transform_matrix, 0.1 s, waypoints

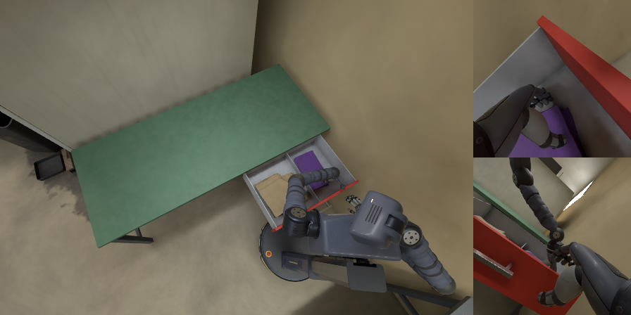R 257 -218 814, 55 37 -75, 61 43 67, 75, tips 15 2 124, 21 91 125, 4 92 125, -13 92 122, -27 90 109. L 447 -157 684, -14 21 -97, -52 82 25, 74, tips 15 -2 124, 21 -91 126, 4 -91 125, -13 -92 122, -28 -93 108. Base. Camera -49 484 2183, 38 2 -92, 8 -100 1
right matrix: -0.566 0.612 0.552 0.257 0.825 0.425 0.373 -0.218 -0.006 0.667 -0.745 0.814; gripper: 0.075; thumb: 0.015 0.002 0.124; index: 0.021 0.091 0.125; middle: 0.004 0.092 0.125; ring: -0.013 0.092 0.122; little: -0.027 0.090 0.109
left matrix: -0.844 -0.518 -0.136 0.447 -0.536 0.817 0.213 -0.157 0.001 0.253 -0.967 0.684; gripper: 0.074; thumb: 0.015 -0.002 0.124; index: 0.021 -0.091 0.126; middle: 0.004 -0.091 0.125; ring: -0.013 -0.092 0.122; little: -0.028 -0.093 0.108
base: 0.000 0.000 0.000

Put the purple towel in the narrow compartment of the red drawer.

right matrix: -0.567 0.616 0.547 0.258 0.824 0.427 0.372 -0.218 -0.004 0.662 -0.750 0.814; index: 0.021 0.092 0.125; little: -0.028 0.094 0.107
left matrix: -0.844 -0.519 -0.136 0.444 -0.536 0.817 0.214 -0.154 0.000 0.253 -0.967 0.676; gripper: 0.073; index: 0.021 -0.091 0.125
